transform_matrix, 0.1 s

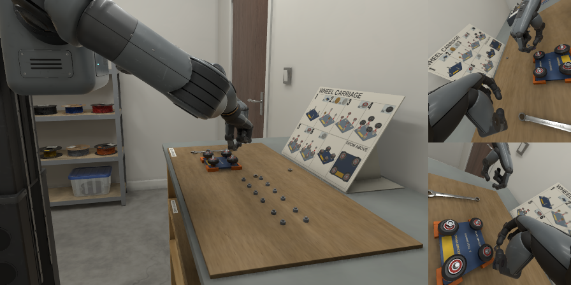R 514 156 974, 1 0 -100, 76 64 0, 1, tips 17 33 108, 25 56 110, 6 45 64, -13 42 57. L 567 373 1001, 0 0 -100, -66 75 0, 8, tips 17 -28 108, 25 -63 109, 6 -43 75, -13 -41 67. Base. Camera 243 -835 1243, 19 95 -23, 98 -19 0
right matrix: -0.645 0.764 0.005 0.514 0.764 0.645 -0.002 0.156 -0.005 0.002 -1.000 0.974; gripper: 0.001; thumb: 0.017 0.033 0.108; index: 0.025 0.056 0.110; middle: 0.006 0.045 0.064; ring: -0.013 0.042 0.057
left matrix: -0.755 -0.656 0.002 0.567 -0.656 0.755 -0.004 0.373 0.001 -0.004 -1.000 1.001; gripper: 0.008; thumb: 0.017 -0.028 0.108; index: 0.025 -0.063 0.109; middle: 0.006 -0.043 0.075; ring: -0.013 -0.041 0.067
base: 0.000 0.000 0.000

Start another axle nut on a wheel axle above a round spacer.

right matrix: -0.645 0.764 0.005 0.514 0.764 0.645 -0.003 0.156 -0.005 0.002 -1.000 0.974; gripper: 0.000; thumb: 0.018 0.039 0.105; index: 0.024 0.049 0.106; middle: 0.006 0.044 0.064; ring: -0.013 0.042 0.056
left matrix: -0.720 -0.693 0.003 0.570 -0.693 0.720 -0.004 0.377 0.001 -0.005 -1.000 0.999; gripper: 0.009; thumb: 0.017 -0.029 0.108; index: 0.025 -0.064 0.109; middle: 0.006 -0.044 0.074; ring: -0.013 -0.040 0.066
